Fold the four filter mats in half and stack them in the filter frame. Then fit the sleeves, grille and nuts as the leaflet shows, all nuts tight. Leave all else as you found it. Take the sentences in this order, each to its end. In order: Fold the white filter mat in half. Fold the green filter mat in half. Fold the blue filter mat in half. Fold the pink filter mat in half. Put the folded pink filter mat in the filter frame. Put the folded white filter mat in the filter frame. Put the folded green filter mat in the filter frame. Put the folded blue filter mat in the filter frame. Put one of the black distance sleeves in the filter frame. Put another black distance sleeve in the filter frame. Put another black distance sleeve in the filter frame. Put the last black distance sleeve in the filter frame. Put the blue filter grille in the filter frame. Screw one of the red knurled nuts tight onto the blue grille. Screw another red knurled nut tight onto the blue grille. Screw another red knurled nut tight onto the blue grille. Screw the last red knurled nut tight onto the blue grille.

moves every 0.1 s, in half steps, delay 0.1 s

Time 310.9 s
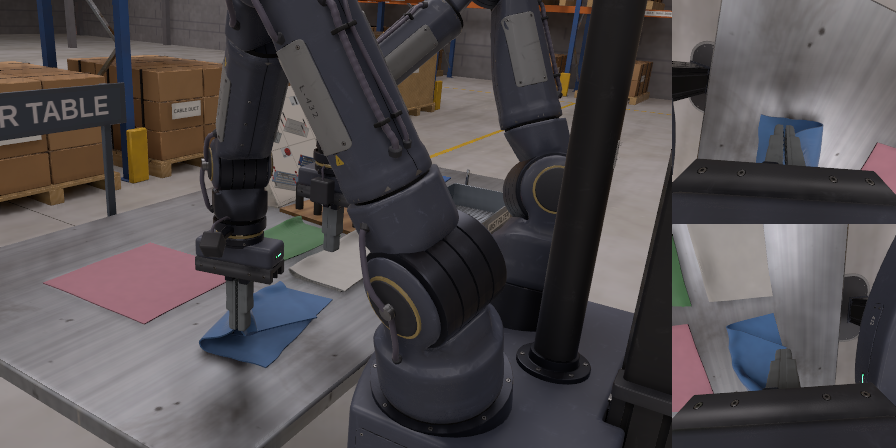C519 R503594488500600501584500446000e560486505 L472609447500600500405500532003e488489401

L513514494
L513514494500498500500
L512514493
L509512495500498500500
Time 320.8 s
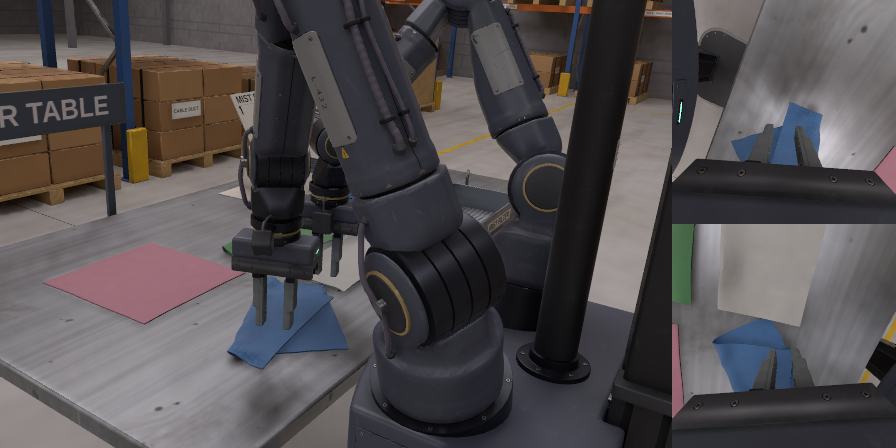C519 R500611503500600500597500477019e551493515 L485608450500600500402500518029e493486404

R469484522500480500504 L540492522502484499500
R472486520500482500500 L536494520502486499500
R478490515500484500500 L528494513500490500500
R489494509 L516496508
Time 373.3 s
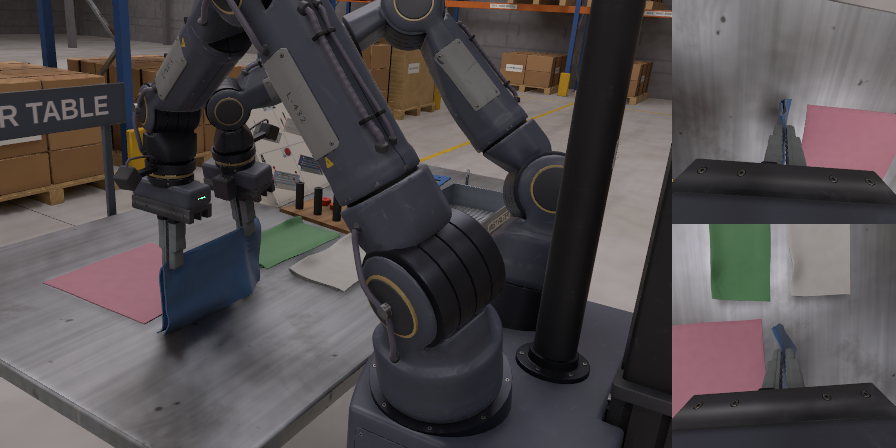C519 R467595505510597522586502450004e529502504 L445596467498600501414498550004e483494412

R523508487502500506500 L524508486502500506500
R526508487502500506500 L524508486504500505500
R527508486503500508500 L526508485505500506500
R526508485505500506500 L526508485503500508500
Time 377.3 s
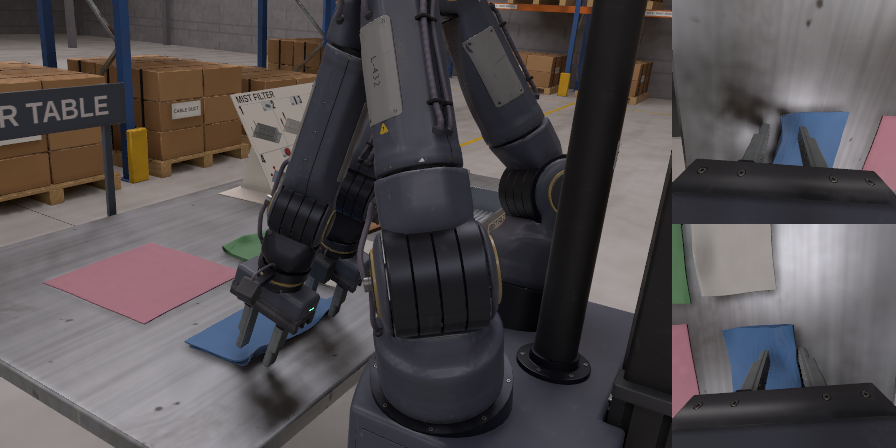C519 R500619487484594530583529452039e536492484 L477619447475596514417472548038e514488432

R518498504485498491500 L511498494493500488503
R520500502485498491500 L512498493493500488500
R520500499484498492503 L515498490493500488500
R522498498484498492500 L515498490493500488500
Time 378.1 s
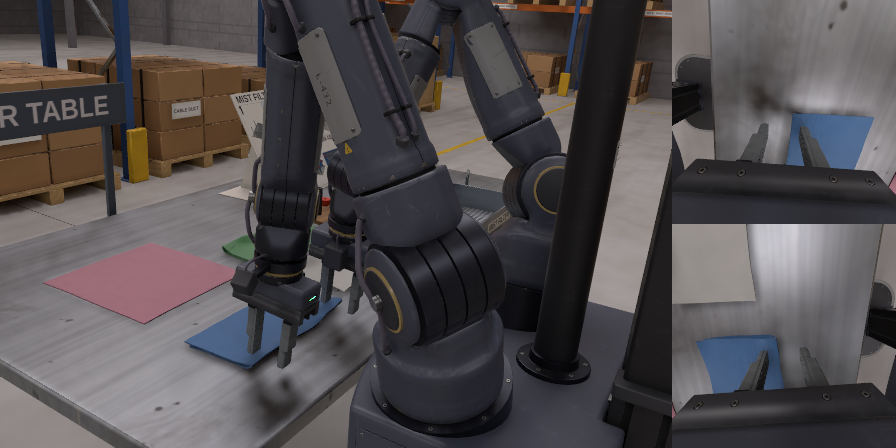C519 R507619487494599509586509450042e543492503 L483619444492600504414491550041e494488413

R514488492489500493500 L512488493494500489500
R511484494489500493500 L511484494495500491500
R508480494492500493505 L508482497497500492500
R502476496 L504478499
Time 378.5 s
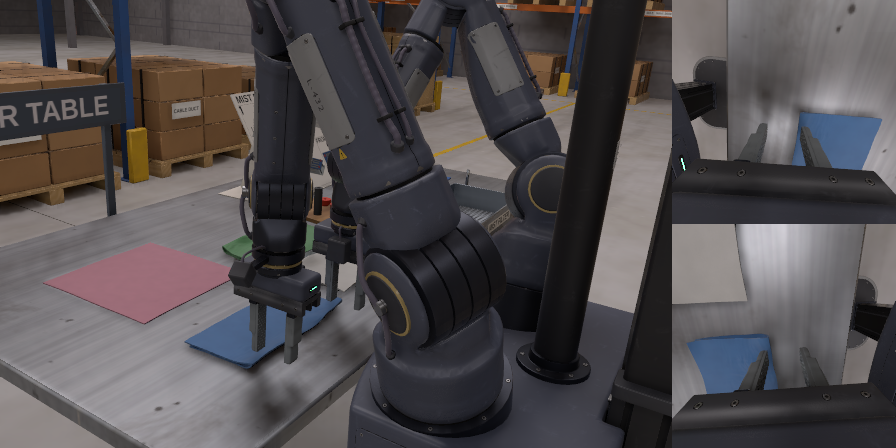C519 R510616485499600501587501450042e546493509 L485616443499600501414499550044e491488407

R496472495500500500507 L500472500499500498505
R492470493 L498468501500500500500
R489468493500500500503 L495466504
R485468494 L492468503
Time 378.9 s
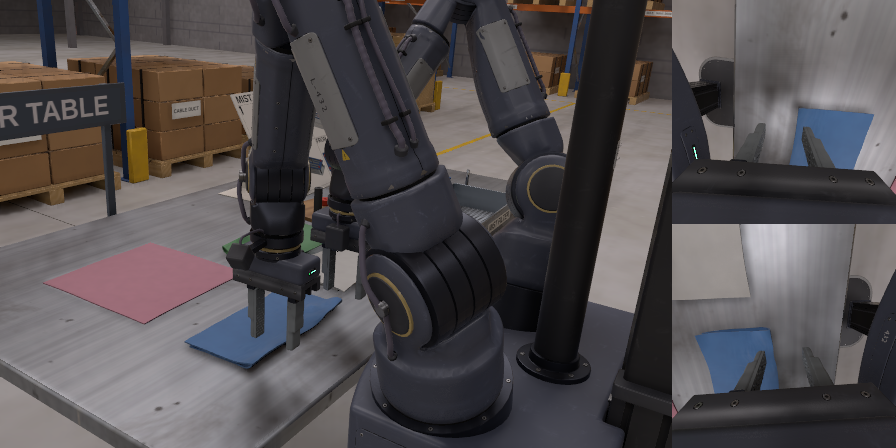C519 R508611484500600500587500450052e550491510 L484610443500600500414500550049e492487402

R482474496 L489474506500500500505
R476478499 L483478511
R468480502500500500505 L478480515
R462482504 L471484518
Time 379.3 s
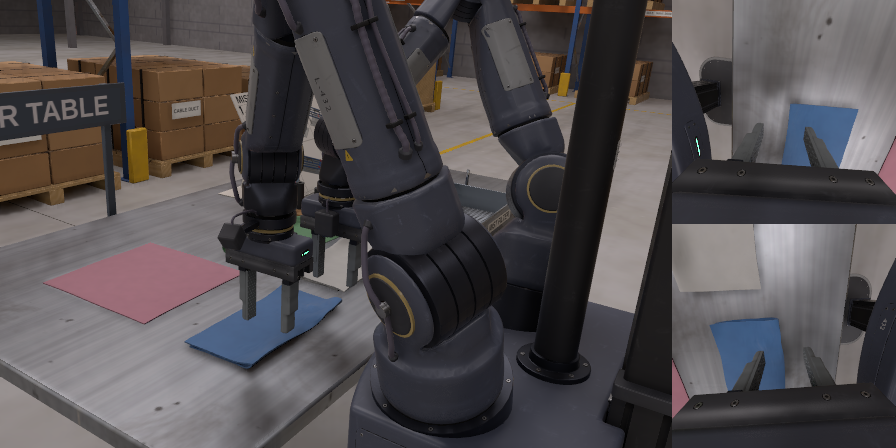C519 R504605484500600500587500450056e552491510 L481605445500600500414500550054e494486397

R461486505 L468486518
R475492504 L479492512
R493496501 L494496502500500500503
hold
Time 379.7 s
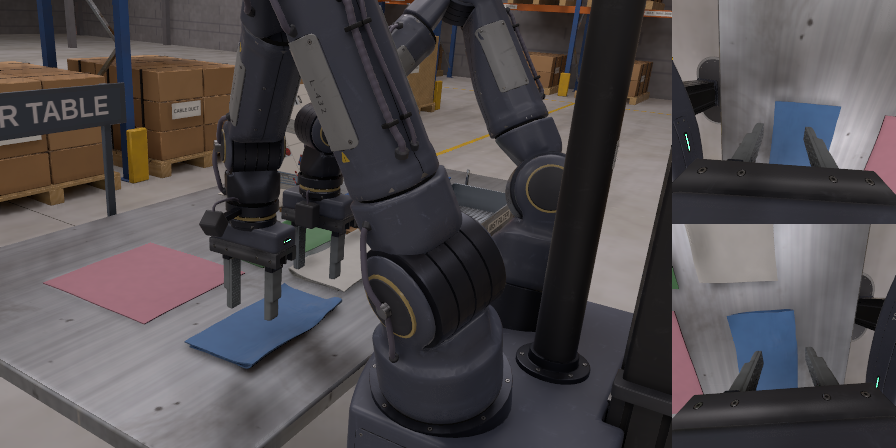C519 R497603485500600500587500450057e549492511 L476603448500600500414500550054e492486398

hold
hold
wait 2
R487500510 L487498510
R472500520 L472500520
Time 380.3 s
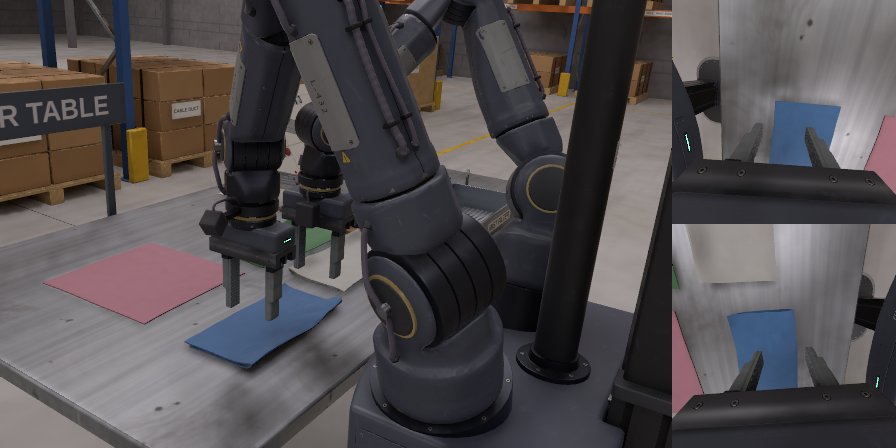C519 R497603485500600500587500450057e550492511 L476603448500600500414500550057e492486398

R461500528 L461500528
R456500532 L456500532
R450500534 L452500536
R444500539 L446500538501500502500
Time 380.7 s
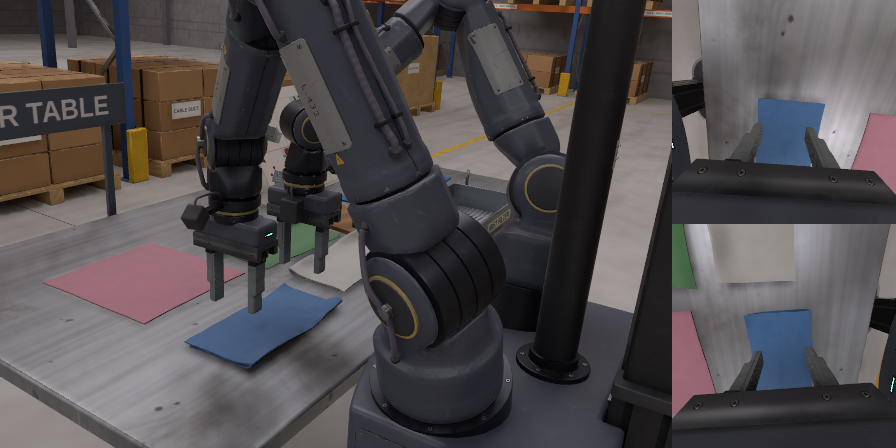C519 R490603490500600500587500450057e546495513 L468603453500600500414501550057e488489402

R441500541 L440500540
R436500545 L435500544
R434500545 L432500546
R430500547 L429500549
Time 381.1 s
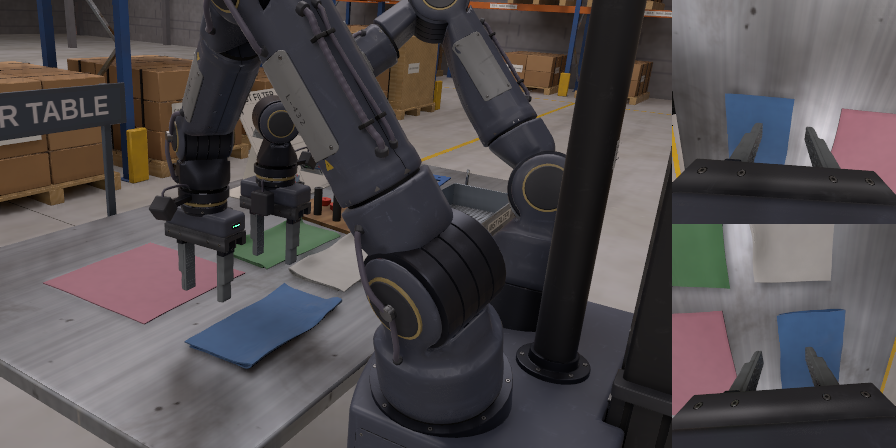C519 R477603499500600500587500450057e539500516 L456603462500600500414500550057e482494408

R429500549 L429500549
R430500550 L429500549
R429500549501502502500 L430498550
R430500547 L430500547
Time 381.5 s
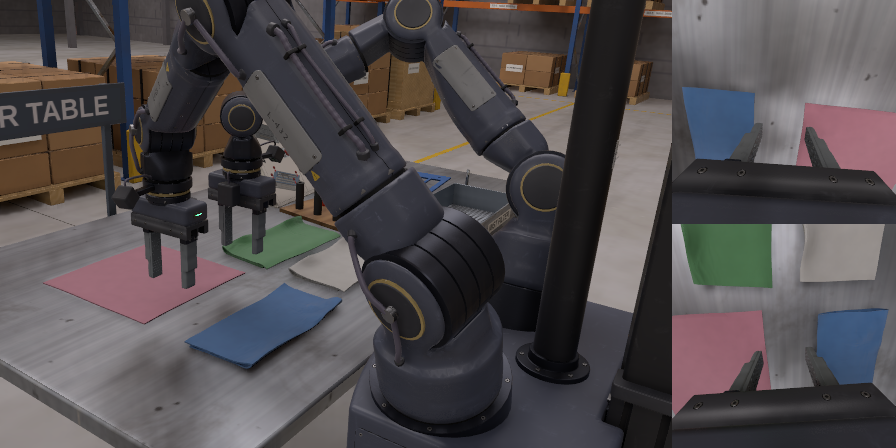C519 R462604509500600500587500450057e531509518 L440603472500600500414500550057e474501416

R434500545 L434500545
R435500546 L434500545
R438500544 L438498544
R443500540 L443500540
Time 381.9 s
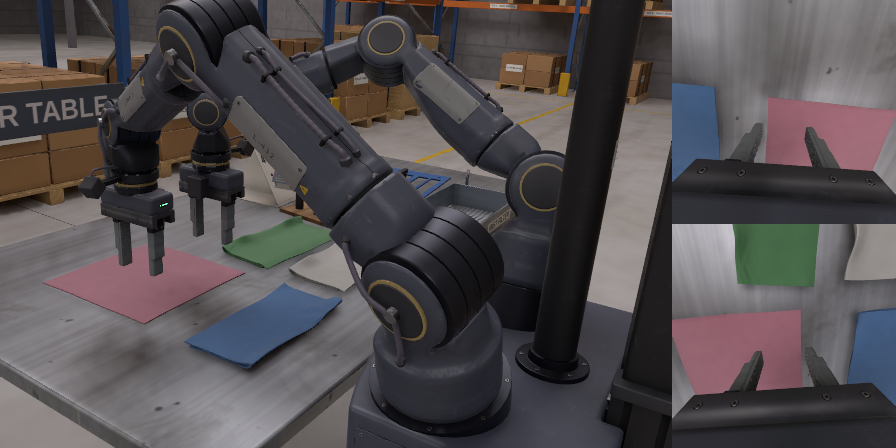C519 R447604519500600500586500449057e522519518 L426604482500600500414500550057e468512425

R448500534 L449500535
R454498532 L454498532
R458498528 L458498528
R465498523 L466498524
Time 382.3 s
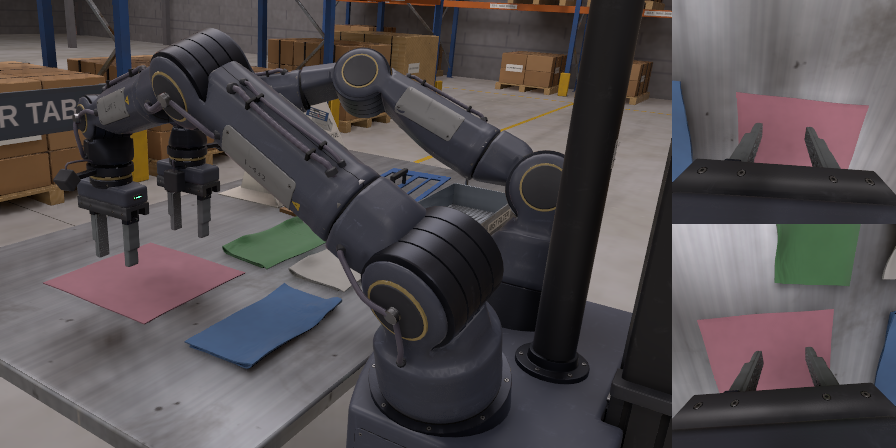C519 R436604527500600500586500449057e513532516 L414604490500600500414500550057e464524433

R481500512 L481500515
hold
hold
hold
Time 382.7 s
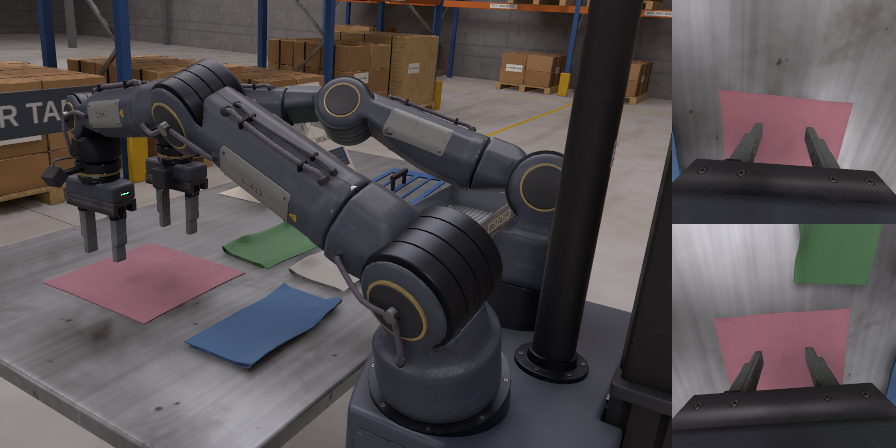C519 R431604530500600500586500449057e507542512 L409604494500600500414500550057e463531437

hold
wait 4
R504510499 L502510499
R506524501 L503524500500502500497
R506538501 L504540499
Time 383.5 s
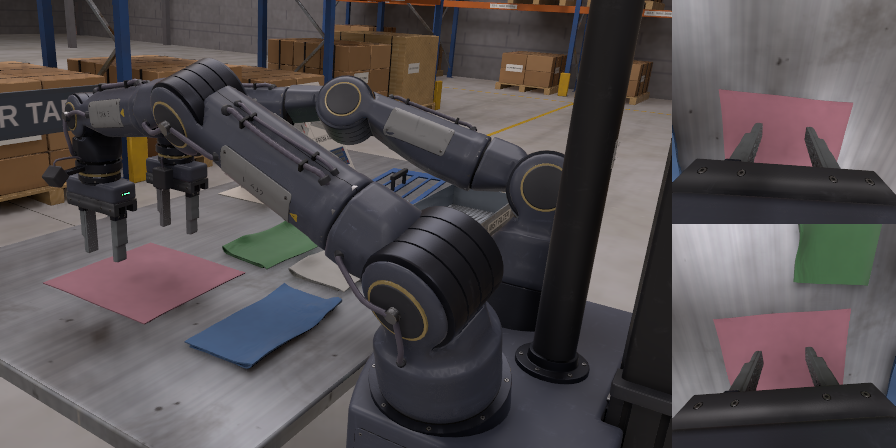C519 R431605530500600500586500449057e508542512 L409605494500600500414500550057e463531437

R506544501498500501497 L506544501
R506546501 L503546500
R507546502 L503546500
R506540501 L504540499
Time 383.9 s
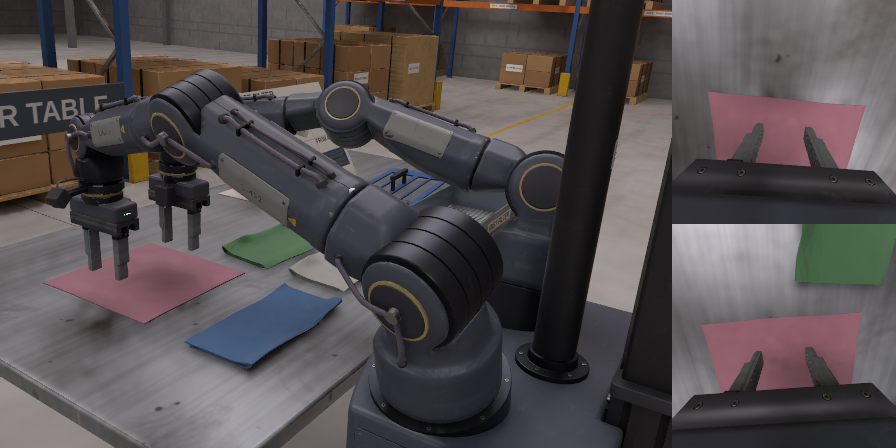C519 R431614531500600500586500449054e508544514 L410614494500600500414500551054e461535438

R506532501 L504532499
R504516499 L503518500
hold
R502498499
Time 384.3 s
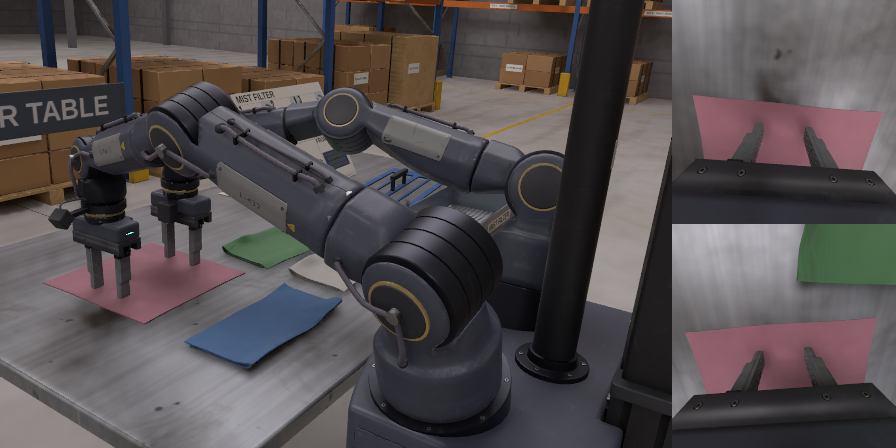C519 R432621531500600500586500449054e508547515 L410621494500600500414500551054e461538439

hold
hold
hold
R504502499 L503500498
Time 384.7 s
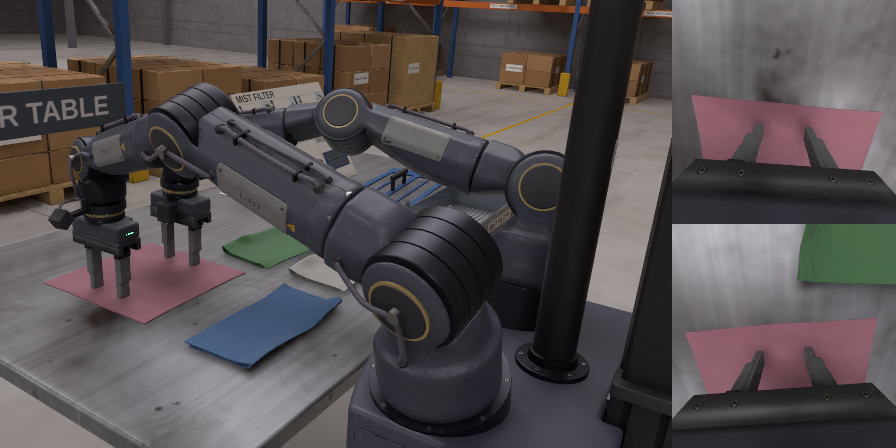C519 R432621531499600500586500449054e508547515 L410621495500600500414500551054e461538439

R504504499 L503504498
R504504499 L502506499
R503504498 L502506499
R502506499 L503504498
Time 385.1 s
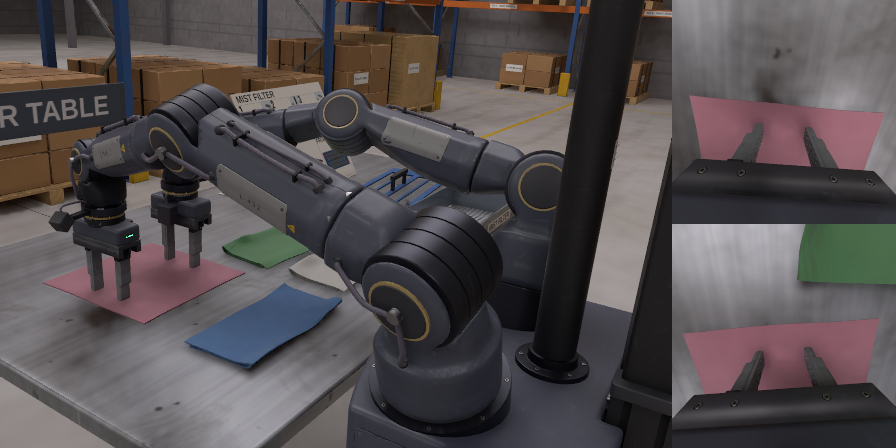C519 R432622531500600500586500449054e508547515 L410622495500600500414500551054e461539439

R502506499 L504506499
R503506498
L502506499
hold
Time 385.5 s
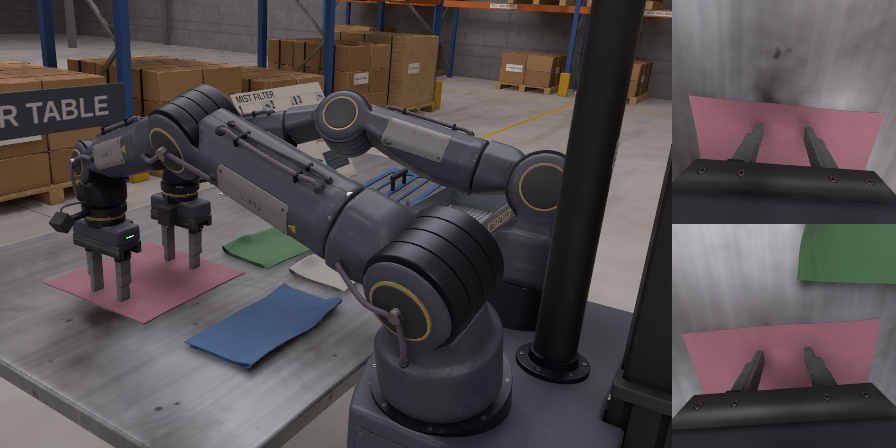C519 R432622531499600500586500449054e507548515 L410622495500600500414500551054e460539439

hold
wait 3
R504504499500500500495 L504506499498500501494
hold
hold
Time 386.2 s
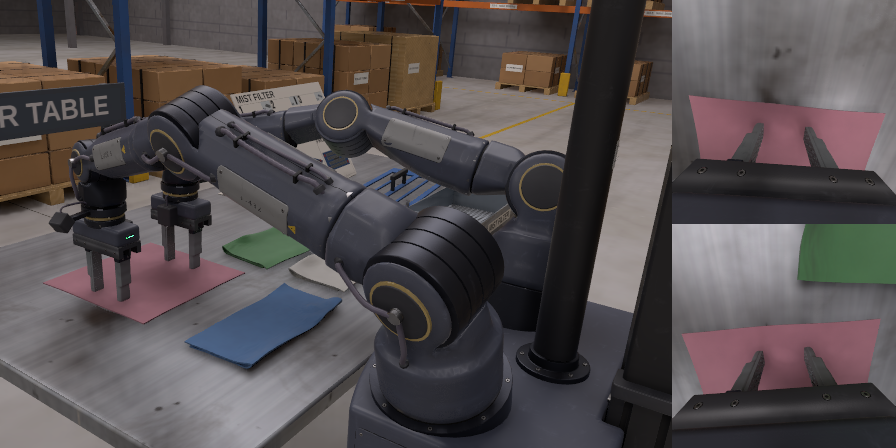C519 R432622531499600500586500449053e507548515 L410622495500600500414500551054e461539439

hold
R502506499500500500496 L503506498500500500497
R502504499
R502504499500500500496 L503506498500500500495
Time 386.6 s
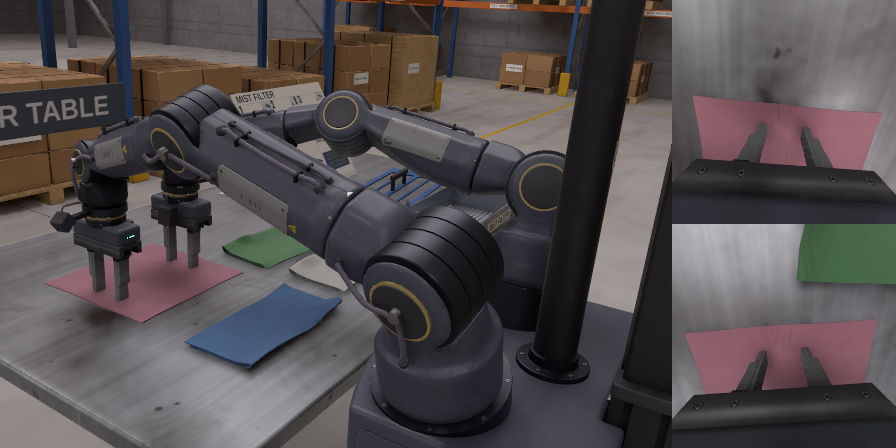C519 R432622531499600500586500449045e507548515 L410622495499600500414499551046e461539439

hold
R504504499500500500496 L502506499500500500497
hold
R503504500500500500496 L503504498500500500495
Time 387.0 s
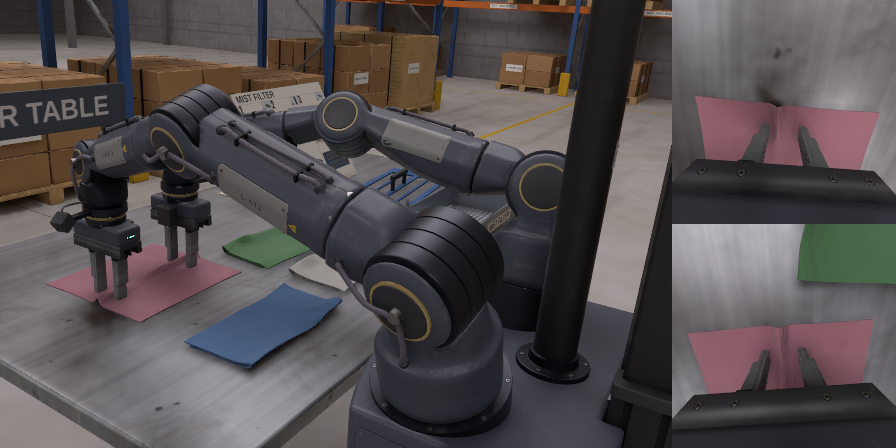C519 R432622531499600500586500449037e507548515 L410622495499600500414499551038e461539439

L503506498
R503506498500500500496 L503506498500500500496
hold
R504504499500500500496 L502506499500500500496
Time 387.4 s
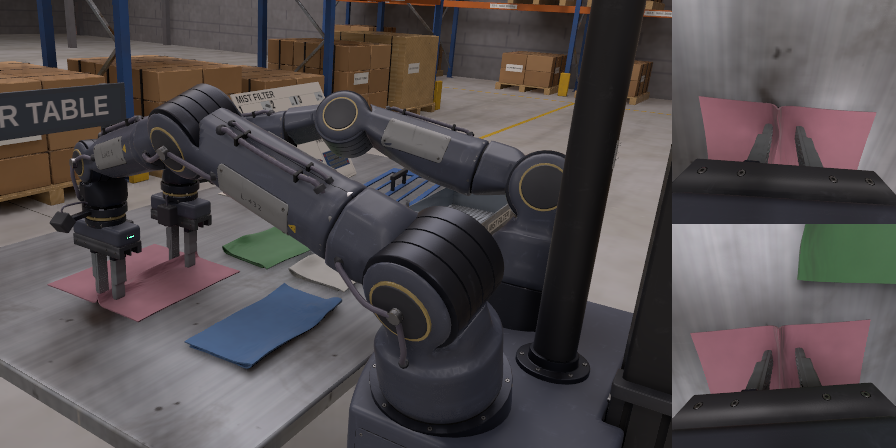C519 R432622531499600500586500449030e507548515 L410622495499600500414499551030e461539439

hold
R503504500500500500496 L503506498499500498496
R502506499
R502506499500500500495 L503506498500500500495
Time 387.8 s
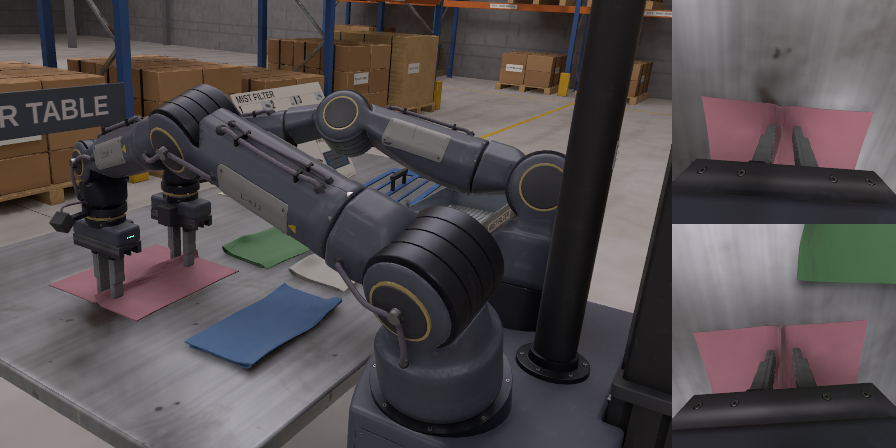C519 R432622531499600500586500449023e507548515 L410622495499600500414499551022e461539439

hold
R504504499500498500496 L503506498500500500496
hold
R504504499500500500495 L502506499500500500494
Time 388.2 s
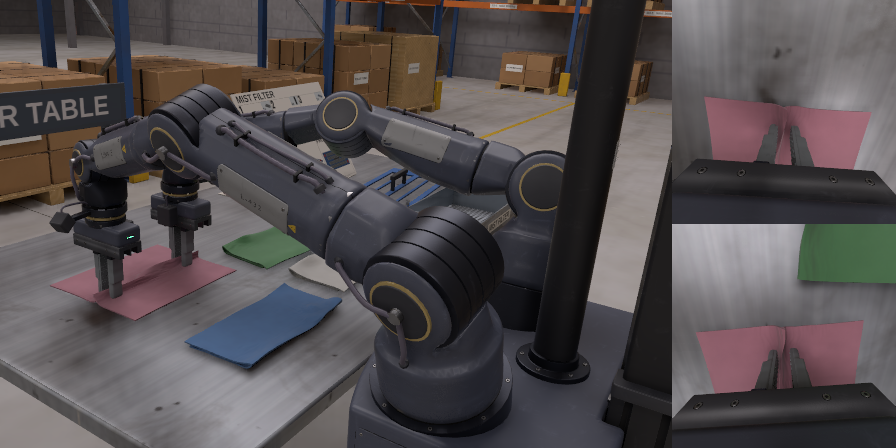C519 R432622531499600500586500449015e507548515 L410622494499600500414499551016e461539439

hold
R503506500500500500496 L502504499500500500497
hold
R504506499500500497497 L503506498498500501497
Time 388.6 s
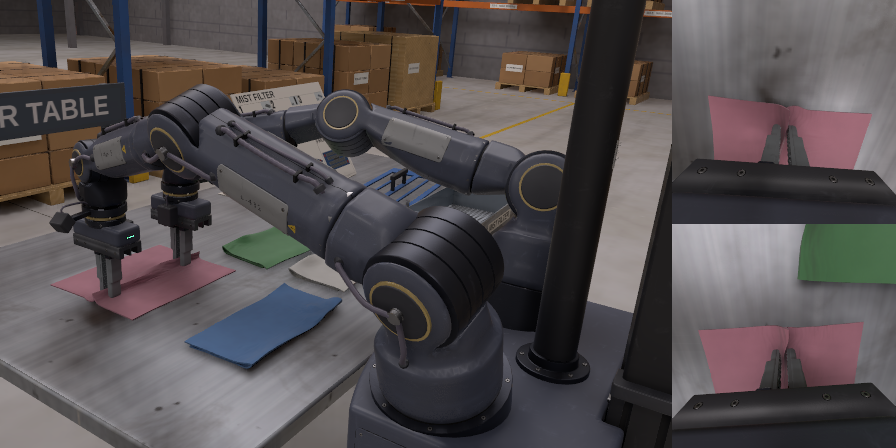C519 R432622531499600500586501449008e507548515 L410622495500600501414499551009e461539439

hold
R504504499
R504504499500500500500
R504506499
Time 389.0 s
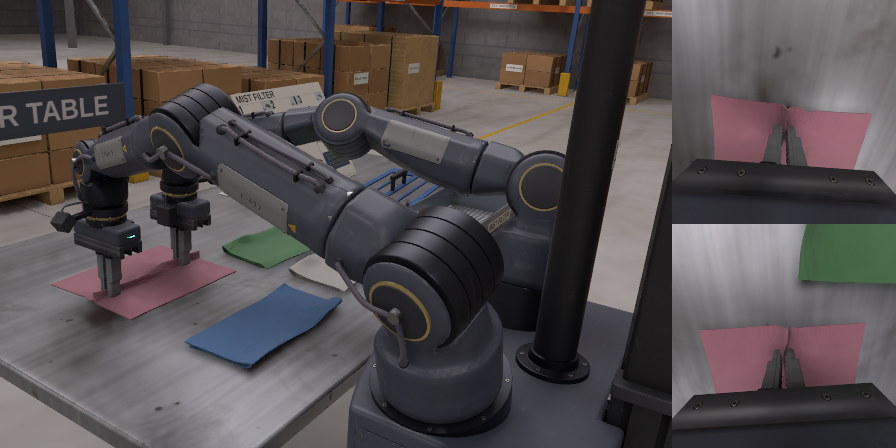C519 R431622531500600500586500449005e507549514 L410622495499600500414499551006e461539439

R504506499500500500490 L502506499499500498490
hold
hold
L502506496500500500500
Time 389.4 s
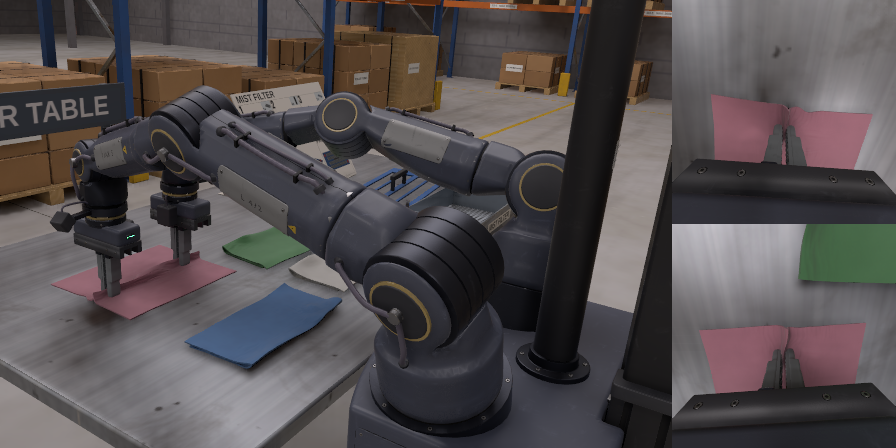C519 R431622531499600500586500449005e507549515 L410622495500600500414500551005e461539440

hold
hold
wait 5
R504494499 L502496496
R506484498 L502484496
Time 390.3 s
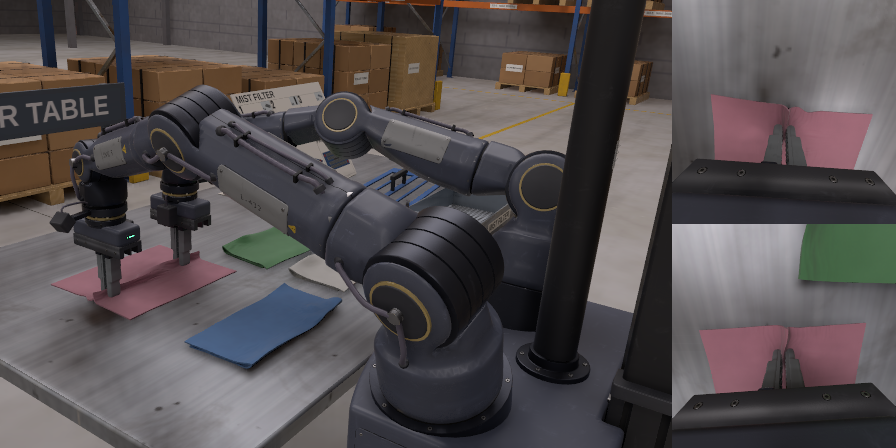C519 R431622531499600499586500449005e507549515 L410622495500600500414499551005e461539439

R506474498 L505474496
R506468498 L506468498
R506464498 L506464498
R506464498502500499500 L505466496
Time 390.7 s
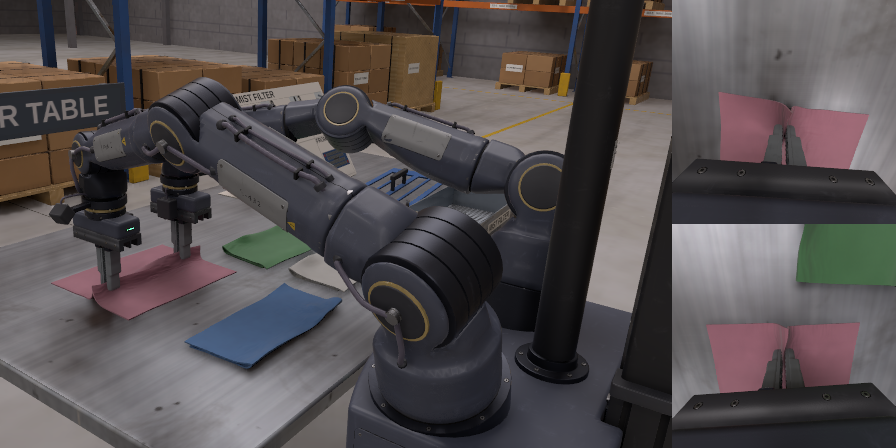C519 R432618531500600500586500449005e508545515 L410618494500600500414500551005e461536439

R506464498 L506464495
R508462497 L506462495499498498500
R509460495 L509460495
R511458494 L511458494500500500500
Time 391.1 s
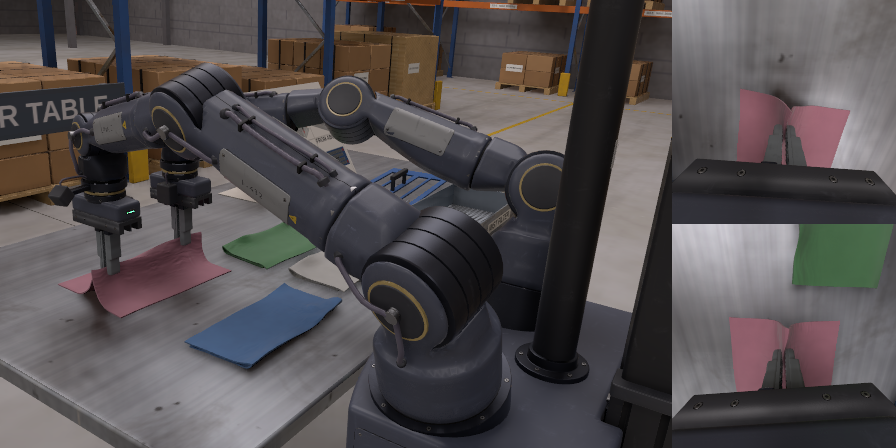C519 R433610531500600500586500449005e509541514 L411611494500600500414500551005e462532437

R514458492 L514458492
R518456491 L515454490
R521454488 L521456488
R523454487 L523456487
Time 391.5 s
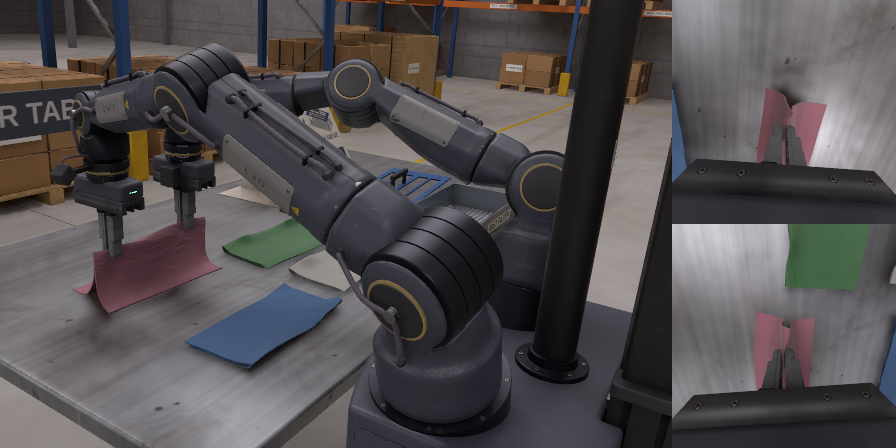C519 R435602529500600500586500449005e512534515 L413602493500600500414500551005e464526435

R526458485 L526458485
R529462485 L529460485
R534462481 L534462481
R537464479 L537464479
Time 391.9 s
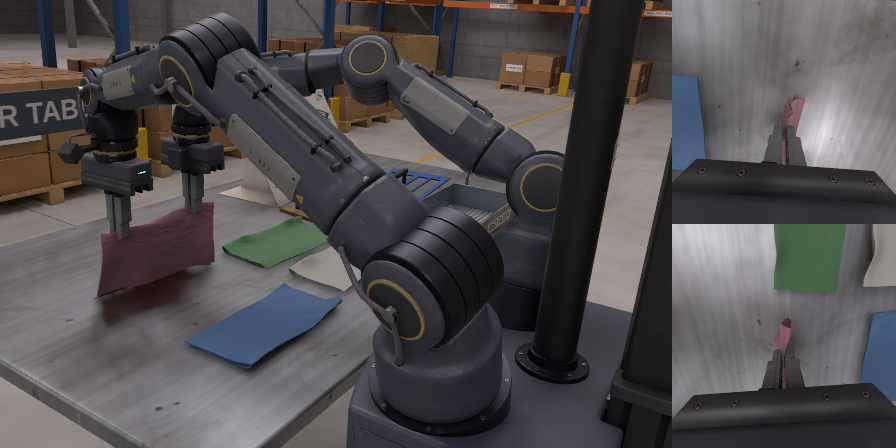C519 R440593527500600500586500449005e517524516 L418593490500600500414500550005e467517431

R541464475 L540464476
R544466475 L544466475
R546468474 L546468474
R547470473 L547470473
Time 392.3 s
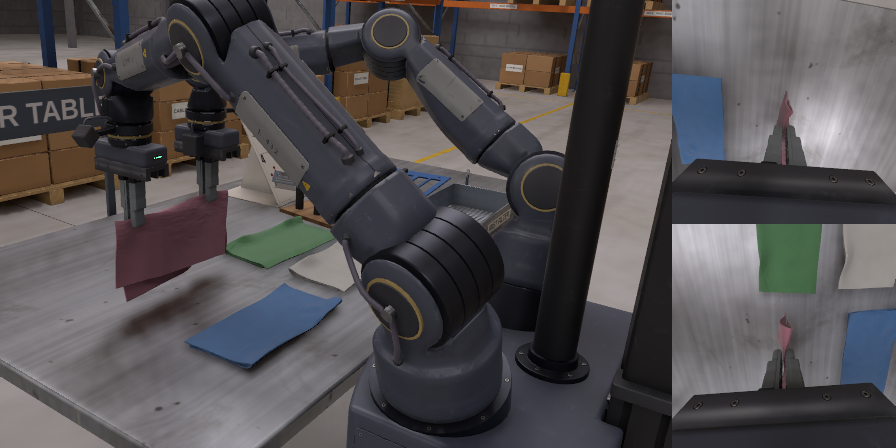C519 R448586522500600500586500449005e525514516 L426586485500600500414500551005e472507424

R547472473 L547474473
R549474472 L549474472
R547478473 L549476472
R548478470 L549478472
